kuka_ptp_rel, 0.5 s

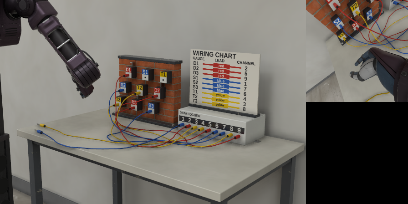R joints 4 41 -35 116 12 -58 141, 452 -134 167, 50 70 -50, 41 -71 -58, 11, tips 13 23 104, 13 56 105, 5 36 62, -8 34 56, -18 33 49. Torso joints 869. Base. Camera -1294 -1157 561, 91 35 -22, 36 -93 0

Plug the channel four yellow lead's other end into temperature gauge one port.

PTP_REL {A1 -1.82, A2 -9.16, A3 -14.50, A4 -5.89, A5 -23.08, A6 3.48, A7 -11.53}
GRIP(11.1)
